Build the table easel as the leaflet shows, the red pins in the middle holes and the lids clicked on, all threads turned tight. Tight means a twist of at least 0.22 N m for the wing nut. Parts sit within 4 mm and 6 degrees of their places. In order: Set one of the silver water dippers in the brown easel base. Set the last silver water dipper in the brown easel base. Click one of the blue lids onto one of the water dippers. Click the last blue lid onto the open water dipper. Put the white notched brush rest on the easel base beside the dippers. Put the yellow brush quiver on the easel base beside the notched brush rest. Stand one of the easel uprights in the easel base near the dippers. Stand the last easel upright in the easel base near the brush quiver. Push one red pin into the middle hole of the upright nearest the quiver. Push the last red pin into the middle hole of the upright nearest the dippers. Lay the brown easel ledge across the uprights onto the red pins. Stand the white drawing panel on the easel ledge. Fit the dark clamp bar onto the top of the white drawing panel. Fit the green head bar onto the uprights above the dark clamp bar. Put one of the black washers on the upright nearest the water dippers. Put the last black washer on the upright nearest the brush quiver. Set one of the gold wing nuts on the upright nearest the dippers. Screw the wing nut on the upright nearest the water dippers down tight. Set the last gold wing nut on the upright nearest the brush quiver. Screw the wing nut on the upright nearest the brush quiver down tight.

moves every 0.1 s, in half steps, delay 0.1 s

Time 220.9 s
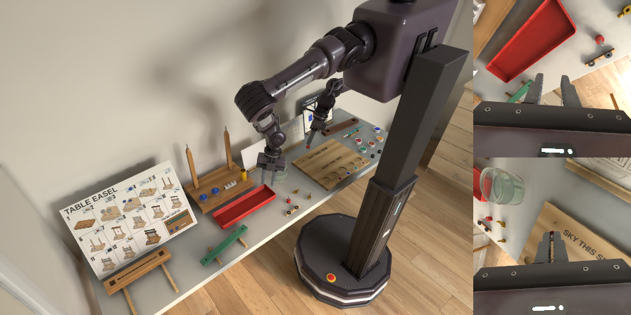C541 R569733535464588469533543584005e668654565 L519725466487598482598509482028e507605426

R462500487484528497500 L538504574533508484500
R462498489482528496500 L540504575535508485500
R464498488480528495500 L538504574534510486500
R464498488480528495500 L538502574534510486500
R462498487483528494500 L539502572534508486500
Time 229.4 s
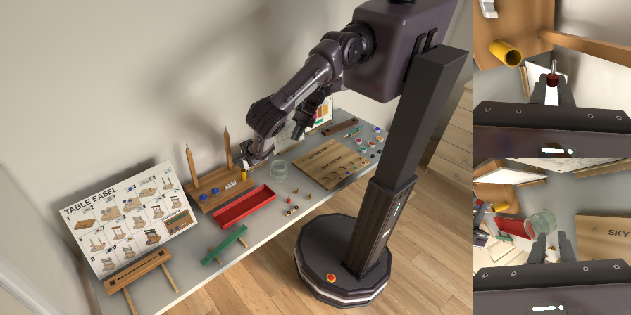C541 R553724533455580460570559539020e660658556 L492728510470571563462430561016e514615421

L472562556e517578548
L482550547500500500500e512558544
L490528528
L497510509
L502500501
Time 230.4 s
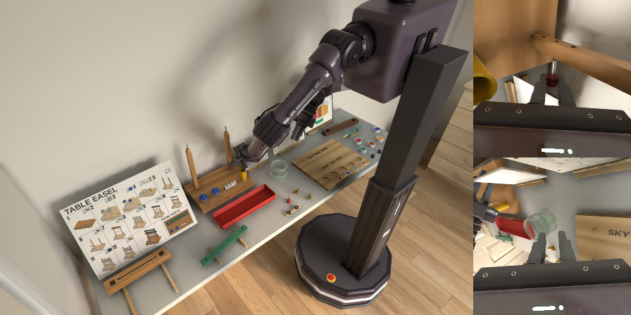C541 R553724533455580460571559539020e660658556 L485740522469571563458430558016e519632431

hold
L503496499
hold
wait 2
L500498500501500498500
L497498497501502498500
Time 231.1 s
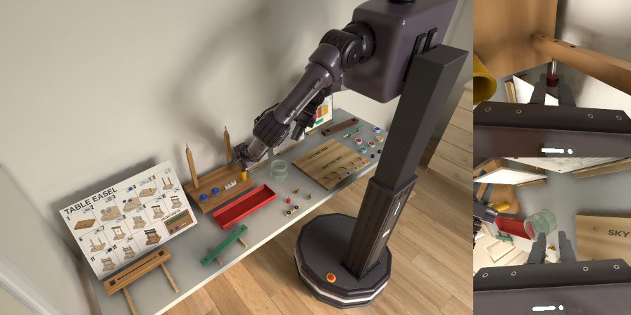C541 R553724533455580460570559539020e660658556 L485740521470571563458431558016e518632430

L492498493
L490498492
L490498492
L491498490
hold
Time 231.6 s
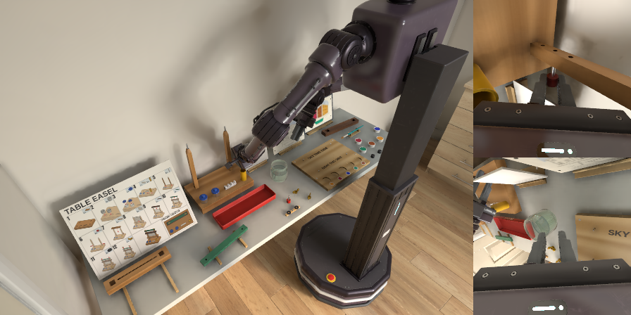C541 R553724533455580460570559539020e660658556 L482740519470571563458431559016e518631430

L501498498
hold
hold
L503498499500500500510
L503498499500500500507
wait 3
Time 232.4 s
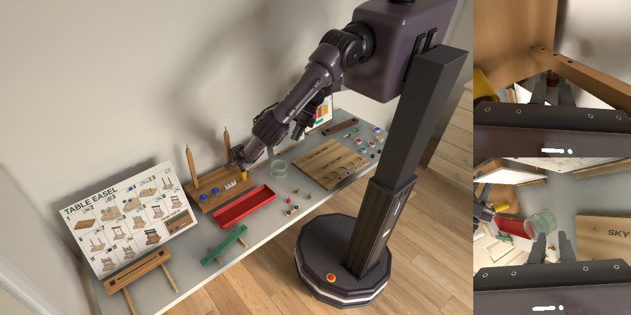C541 R553724533455580460570559539020e660658556 L482740519470571563458431559020e518631430

hold
L502498501499496504500
L502498501495490509500
L504498499490486511500
L504496499489484513500
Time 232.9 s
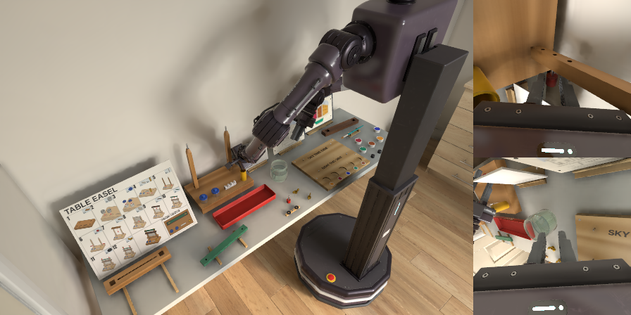C541 R553724533455580460571559539020e660658556 L482740519466572561458430558023e518632430

L504496501491484514500
L504498501492484512500
L504498499492488510500
hold
hold
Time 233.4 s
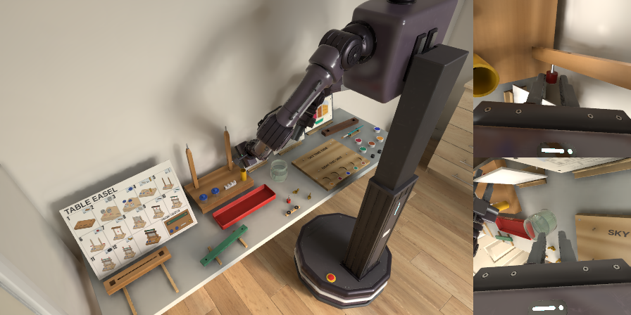C541 R553724533455580460570559539020e660658556 L482740519450572548458431559023e521636431

hold
L503498499500500500476
hold
hold
L502498501
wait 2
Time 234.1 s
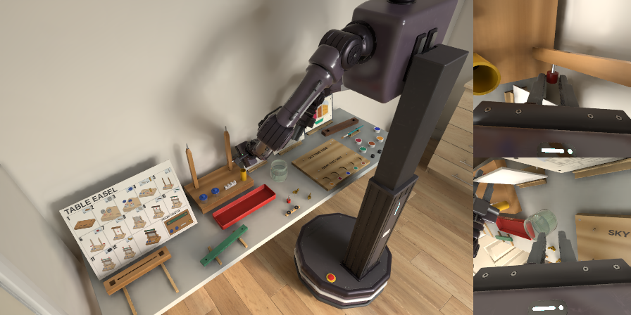C541 R553724533455580460570559539020e660658556 L482740519450572548458431559017e521636431

hold
hold
hold
hold
L497498497500500500508
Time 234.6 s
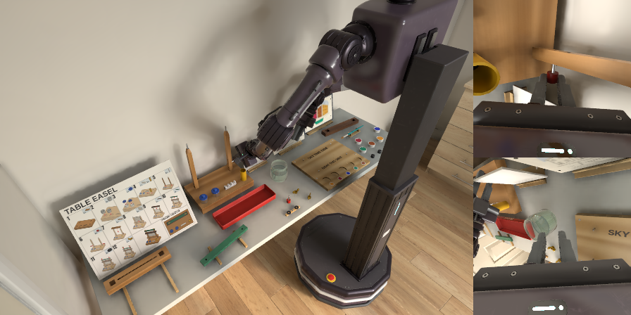C541 R553724533455580460570559539020e660658556 L482740519450572548458431559016e521636431

L492498493
L489498490
L485498488
L482498485
L482500485499498502508
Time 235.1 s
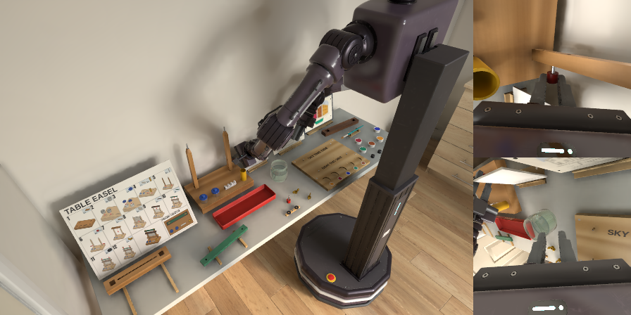C541 R554724533455580460570559539020e660658556 L481740519451572549458431559017e521635431

L483500488
L496500494499500502508
hold
hold
L501500498498500499510
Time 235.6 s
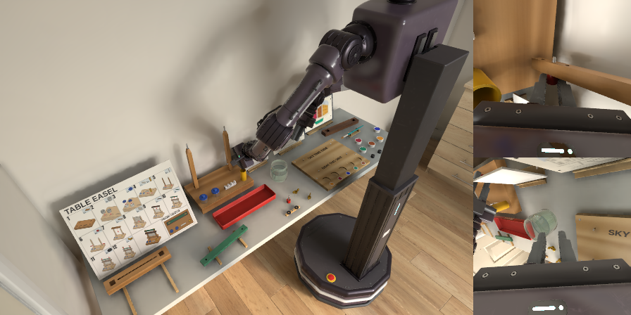C541 R553724533455580460570559539020e660658556 L479740517450572549458431559017e521634431

L501500498498500499508
L504494499
L519482494
L532470488
L537466485e489472482
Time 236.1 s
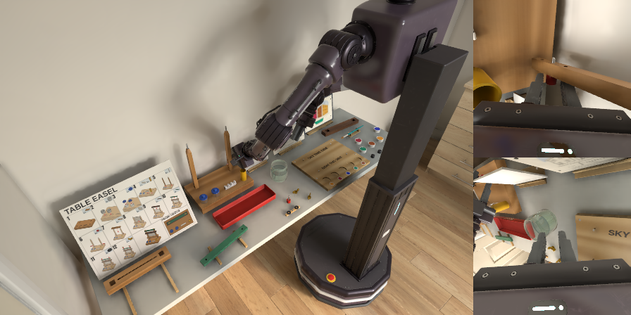C541 R553724533455580460571559539020e660658556 L480739516450572548458431559027e520633429

L531468485
L520480492
hold
hold
hold
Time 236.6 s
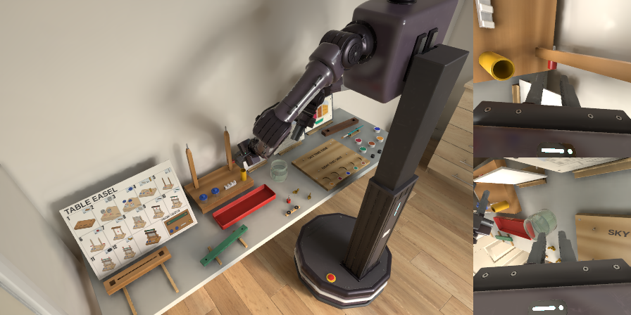C541 R553724533455580460570559539020e660658556 L486733513450572548458431559025e518628426

L524482468
L544466439
L553460427
L552460429
L552462429
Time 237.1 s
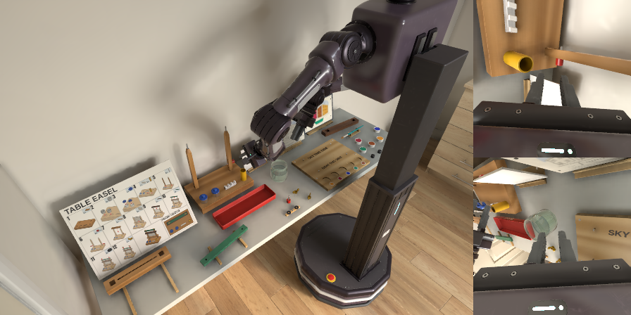C541 R553724533455580460570559539020e660658556 L493727503450572548458432559025e517619420

L550466428
L548482428
L545500425
L539522423
L534540425
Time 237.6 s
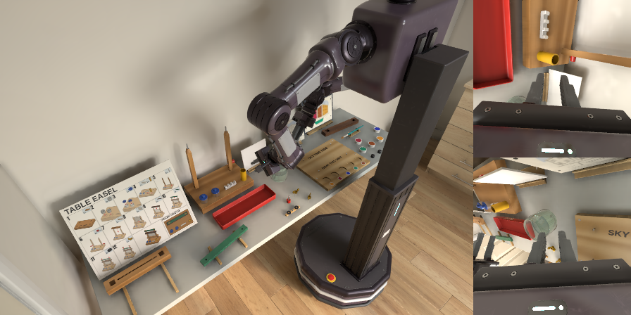C541 R553724533455580460570559539020e660658556 L507722481450572548458432559025e517609415

L534550427e527536490
L532546433
L520526460
hold
hold
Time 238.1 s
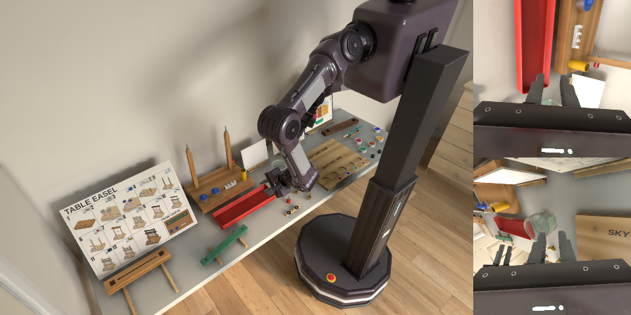C541 R553724533455580460570559539020e660658556 L513732465450572548458431559025e522615412

hold
hold
hold
B500506500
B500515500
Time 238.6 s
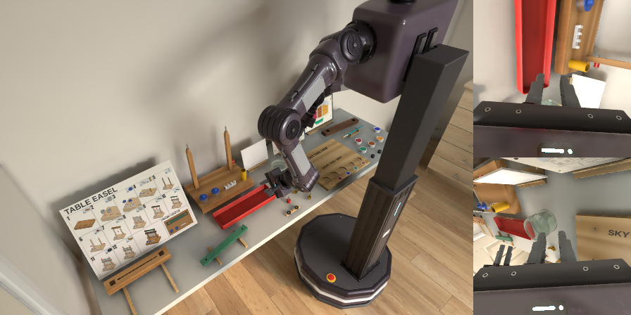C541 R553724533455580460570559539020e659658555 L513732465450572548458431559025e521615412

B500526500
B500535500
B499543500
L496502494502500501500 B499548500
B499550500
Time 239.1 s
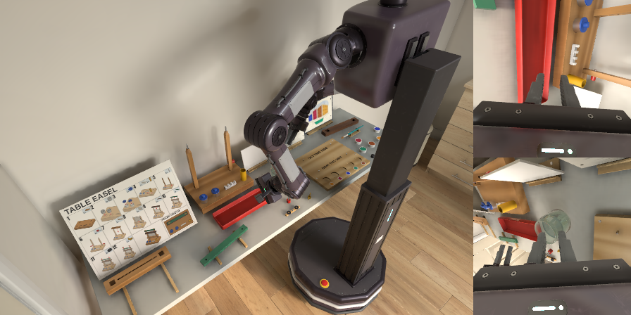C541 R539724522455580460570559539020e643658543 L499732455450572548458431559025e505615400

L504500499 B500550500
B500549500
B500545500
B499539500
B500531500
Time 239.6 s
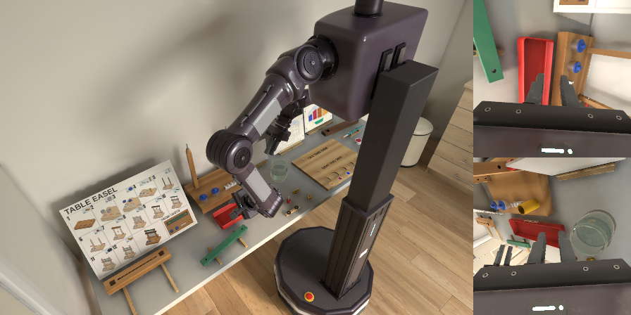C541 R517724506455580460571559539020e622658528 L477732439450572548458431559025e485616384

B500522500
B500511500
hold
hold
hold
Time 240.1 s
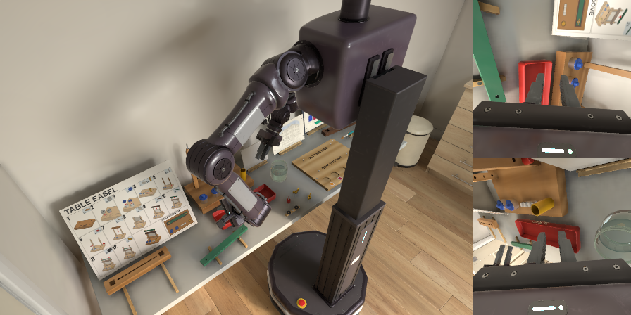C541 R510724502455580460571559539020e618658525 L470732434450572548458431559025e480616381

hold
hold
hold
hold
hold
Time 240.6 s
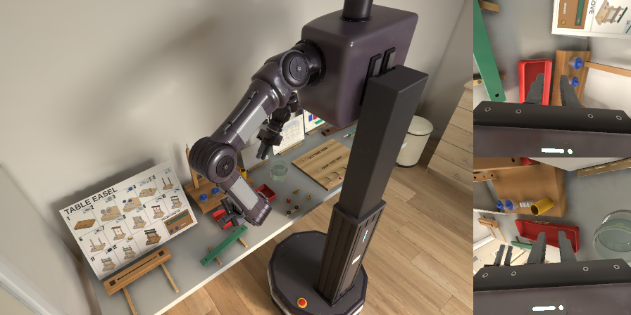C541 R510724501455580460571559539020e617658525 L470732434450572548458431559025e480616381

hold
R519508481497508490504
R536518464493516478500
R540522457492518474500
R540520459494520475500
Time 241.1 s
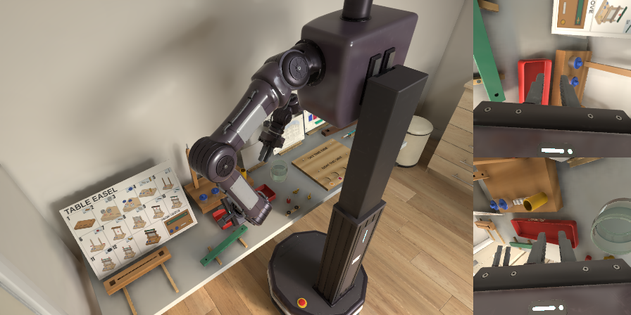C541 R515726498459582461577554533020e619659522 L471732434450572548458431559025e480616381

R543522460494520475500
R545522461494520475500 L502498501
R543520462496520475500
R541520461498520474500
R540522459498520474500
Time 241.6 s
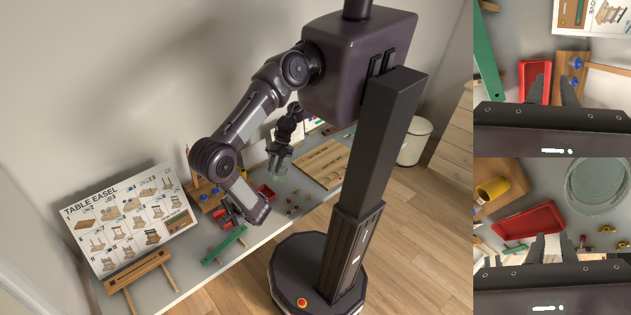C541 R527733486474589463594532512024e621661513 L471732434450572548458431559025e480616381

R542522459498520476500e505506460
R542522459498522476500
R541520461500522477500
R537518466501518479500
R531514472500514483500
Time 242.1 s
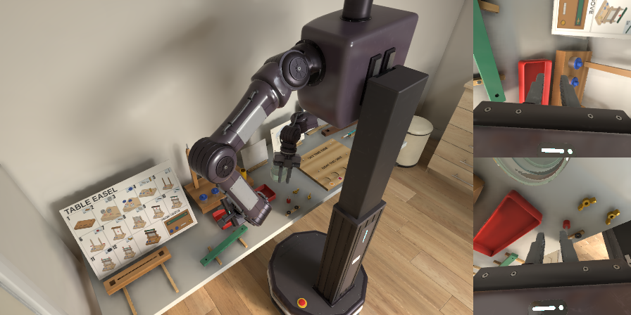C541 R537739475488593465599509492024e624662504 L471732434450572548458431559025e480615381

R522510480500510487500
R518506485501508492500
R511502491501504496500
R505500498501502498500
hold
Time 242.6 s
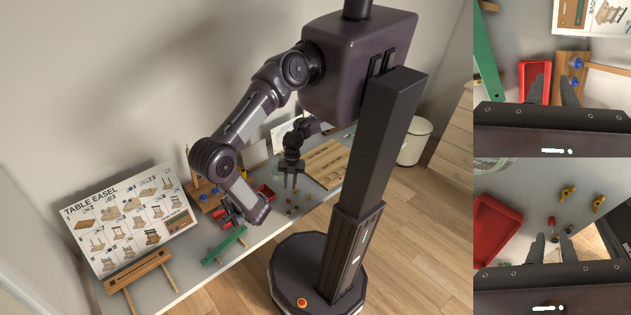C541 R542741470494594466599500484024e624663501 L471732434450572548458431559025e480615381

hold
R499520491
R498540482
R500544483
R498538487
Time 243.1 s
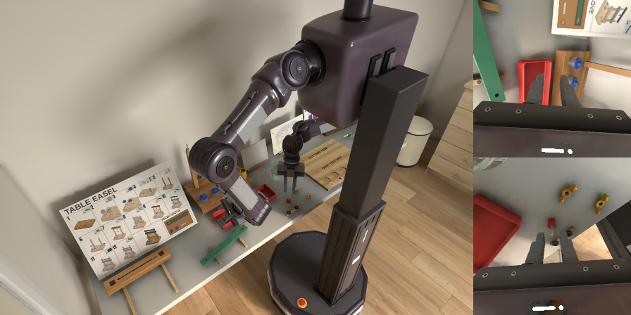C541 R541747468494594466599500483024e622663502 L471732434450572548458431559025e480615381

R499530489
R501520492
R503510497
R503502499
hold
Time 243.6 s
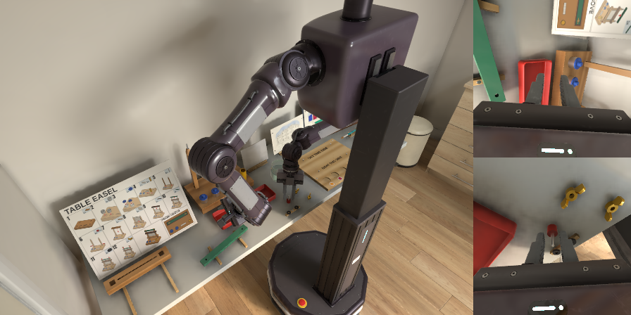C541 R540753466494594466599500483024e619663502 L471732434450572548458431559025e480615381

hold
R503498499500498500476
hold
hold
hold
hold
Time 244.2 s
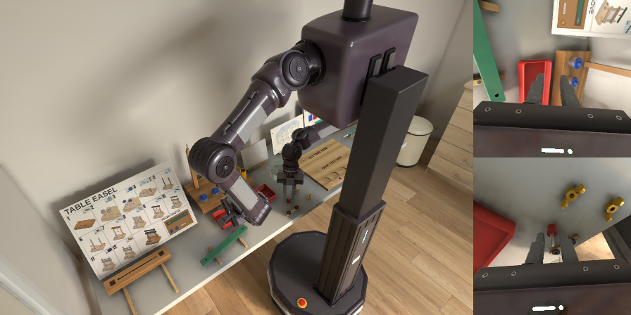C541 R540753466495594466599500484024e619663502 L471732434450572548458431559025e480615381

hold
hold
hold
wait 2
R500476500499498502500 L512496502494514506505
R499454497501494504500 L521494505487526513500
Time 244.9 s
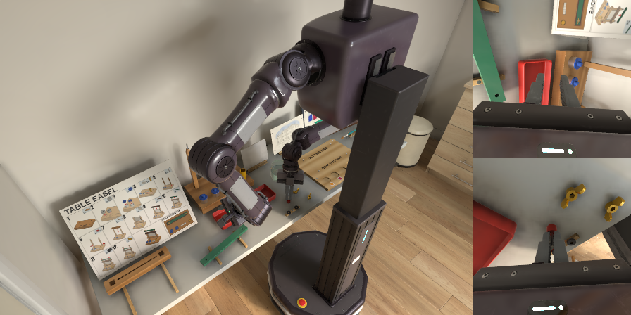C541 R540751466494594466599501485004e620663502 L471732434451572549462431562025e480615381

R497458497499482510500 L525492507484530516500
R493472496499472515500 L526492505484530516500
R489480496499468516500 L523492506484530516500
R487484494499468516500 L523494506484530516500
R489486496499468516500 L523494506485530514500
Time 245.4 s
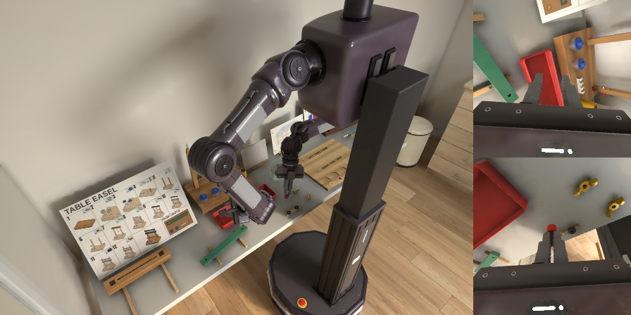C541 R538744465491593464599512506004e620662505 L477731436454572551489438578030e479615381

R489488494498468518500 L525492507487530514500
R489488494500468519500 L525492507486530516500
R489488494500468519500 L526494505486530516500
R491488495500468517500e489498513 L524494504487530514500
R489488496500468517500 L523494506487530514500
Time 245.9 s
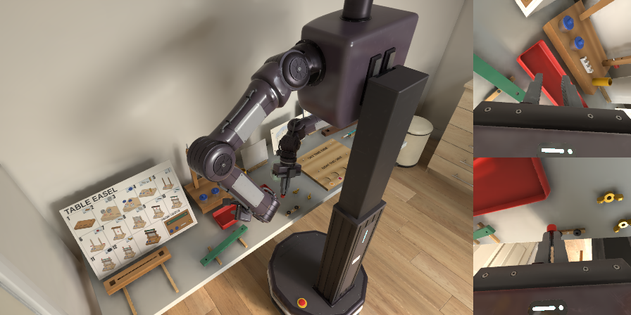C541 R534741464487591460589528536004e617662511 L483729437459573554521450584030e479615381

R487488494500468519500 L525494507486530516500
R489488496500470519500 L526494505486532516500
R491488495502470520500 L526492505488532517500
R489488494502470520500 L524492504488530517500
R489488494502470520500 L524494504488530517500
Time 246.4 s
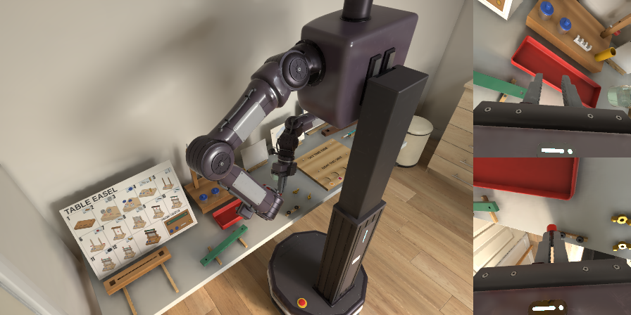C541 R531738462484589457568542560004e614661516 L489727439464574556552466578030e478614381

R489486494502470520500 L523494506488530517500
R489488496502470520500 L525494507490530516500
R489488494502468520500 L525492507490532516500
R489488494501470522500 L526492505490532518500
R491488495503470522500 L524494504490530518500
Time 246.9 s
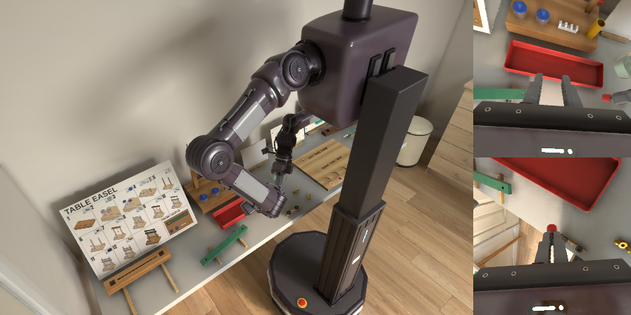C541 R527734461481586453538551577004e610659521 L495726440469575558578485561030e478614382

R491488497503470522500 L523494506490530518500
R489486494504472520500 L525492507492532518500
R489486494504472520500 L526492505492532518500
R489486494503470522500 L524494504492530518500
R489488494503472522500e489494509 L523494506492530518500
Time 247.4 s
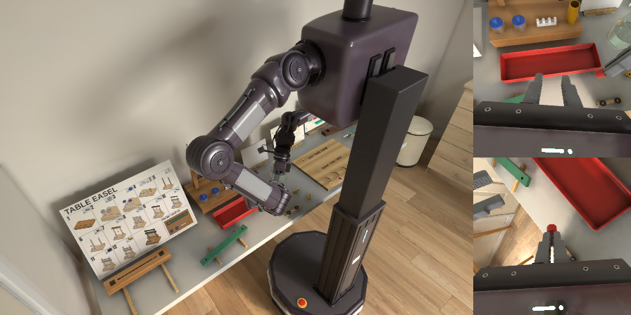C541 R523731459477583450504552585004e607657526 L502724442474575560593504536030e478614382

R489488496505474523500e491496508 L525492507492532518500
R491490495504476520500 L526492505492532518500
R493490496505478516500 L524494504493530519500
R494492498504484514500 L524494504493530519500
R497494497501488509500 L524494504493532519500
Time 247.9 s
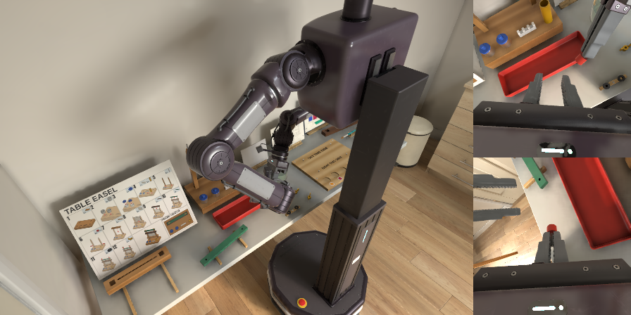C541 R520728458473581447473546585004e604655529 L508723443479576562597525503030e478615382

R498496499502490507500 L525492507494532517500
R499494497501490509500 L523492506494528517500
R499496497501490509500 L518496504497522514500
R498496499501490509500 L514498503499514508500
R499494497501490509500 L510496501497510508500
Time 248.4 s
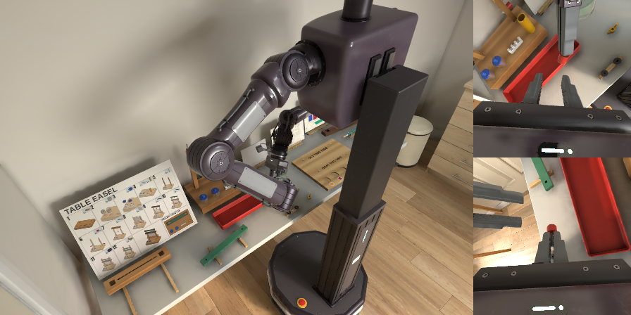C541 R519727458472579446461543582004e602654530 L513722445483576563590537479030e479615382

R499494497504490508500 L510496501497512508500
R496494499504490508500 L510498501498512506500
R496496499502492507500 L510498501498510506500
R501498498501494504500 L510496501497510508500
L511496499497510508500
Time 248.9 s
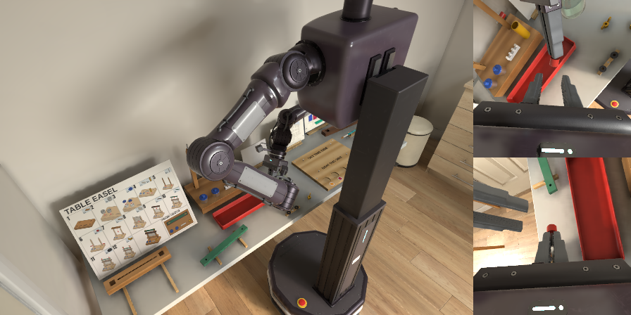C541 R517726457472579445452538579004e601653531 L515721445485576563586542470030e478615382

L508498501499506504500
hold
hold
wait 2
L501516515
L498532531e504528512
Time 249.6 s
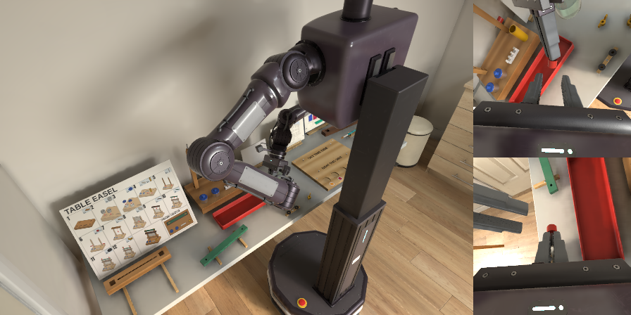C541 R518726457472579445452538579004e601653531 L516721446485576563583544466030e479616382

L495534534
L496532530
L499526523
L499518516
L502508507
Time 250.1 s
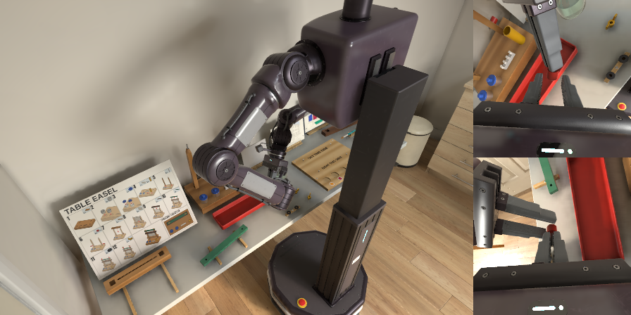C541 R517726457472579445452538579004e601653531 L514729454485576563583544467030e481623385

hold
hold
L503500499502500501470
hold
L502498501
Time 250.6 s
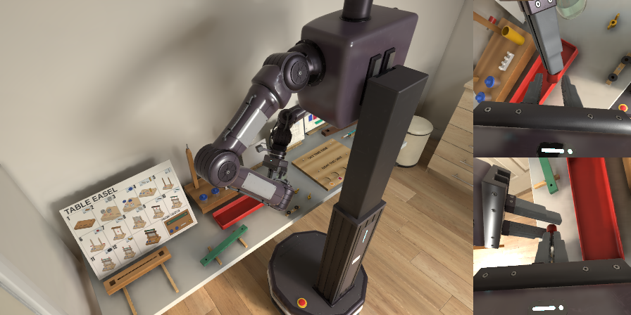C541 R518726457472579445452538579004e601653531 L514731454485576564583544467030e481624385

L502498501
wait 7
L504500499
hold
hold
R502498501499500502516
hold
